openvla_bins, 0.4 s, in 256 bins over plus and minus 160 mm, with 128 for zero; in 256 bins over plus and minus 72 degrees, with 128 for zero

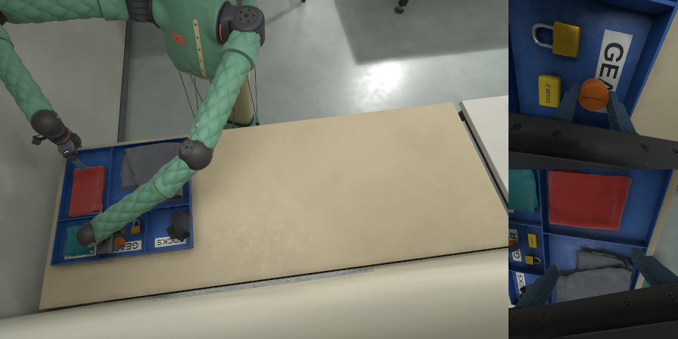R -723 -56 1110, -1 50 86, -45 -77 45, 110. L -599 318 1176, 3 37 93, 8 92 -37, 41. Base. Camera 1237, -2 -37 -93

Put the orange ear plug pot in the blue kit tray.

128 128 128 128 128 128 255 129 133 142 128 128 128 86 128 128 128
